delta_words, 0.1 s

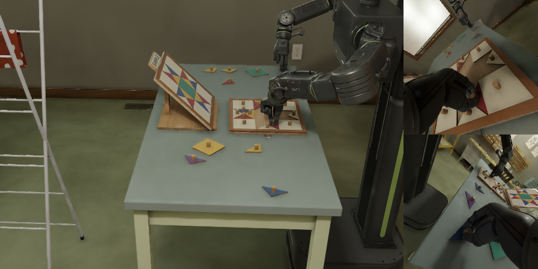R 355 777 2024, 0 100 0, -21 0 -98, 7, tips 13 30 104, 20 49 105, 5 50 105, -8 34 53, -18 33 48. L 247 769 1498, 0 100 1, 18 1 -98, 6, tips 13 -29 104, 20 -49 105, 5 -47 105, -8 -33 54, -18 -34 48. Base. Camera 797, 0 48 88, 100 0 0

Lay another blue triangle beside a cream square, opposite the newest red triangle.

R up 3 near 1 close 2t500502499i500499500m500500500r500500500l500500500 L down 1 close 2i499501499m500501500r500500500l500500500 B500500500
